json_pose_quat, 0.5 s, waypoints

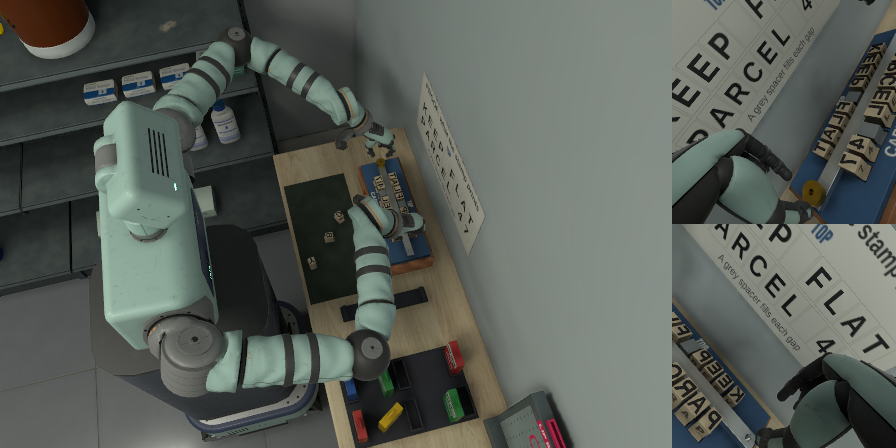R 536 12 144, 6 0 -100, 100 6 6, 20, tips 13 17 104, 13 62 105, 5 37 62. L 539 268 119, 0 0 -100, -95 30 0, 17, tips 14 -18 105, 13 -58 105, 6 -37 53. Base. Camera 280 -512 1321, 7 45 -89, 97 -24 -4
{"right": {"position": [0.536, 0.012, 0.144], "rotation": [0.024, 0.686, 0.727, 0.022], "gripper": 0.020, "thumb": [0.013, 0.017, 0.104], "index": [0.013, 0.062, 0.105], "middle": [0.005, 0.037, 0.062]}, "left": {"position": [0.539, 0.268, 0.119], "rotation": [0.003, -0.590, 0.807, 0.000], "gripper": 0.017, "thumb": [0.014, -0.018, 0.105], "index": [0.013, -0.058, 0.105], "middle": [0.006, -0.037, 0.053]}, "base": [0.000, 0.000, 0.000]}

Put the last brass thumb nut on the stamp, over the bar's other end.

{"right": {"position": [0.518, -0.086, 0.172], "rotation": [0.012, 0.531, 0.847, 0.015], "thumb": [0.013, 0.016, 0.104]}, "left": {"position": [0.539, 0.270, 0.136], "rotation": [0.002, -0.576, 0.817, 0.000], "gripper": 0.020, "thumb": [0.013, -0.016, 0.105], "index": [0.013, -0.061, 0.105], "middle": [0.006, -0.036, 0.062]}, "base": [0.000, 0.001, 0.000]}
